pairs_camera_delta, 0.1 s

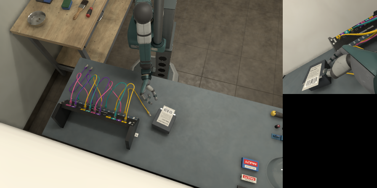R 73 41 1199, 62 78 2, -77 61 -19, 12, tips 15 28 124, 16 66 125, 6 44 74. Base. Camera 2090, -5 -38 -93

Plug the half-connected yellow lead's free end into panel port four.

position x=-5 y=+2 z=+5 rotation rx=+0.0 ry=+0.2 rz=+0.5 grip=+1 thumb thumb_x=+0 thumb_y=+1 thumb_z=+0 index index_x=+0 index_y=+0 index_z=+0 middle middle_x=+0 middle_y=+0 middle_z=+0 | base forward=+0 left=+0 turn_left=+0.0
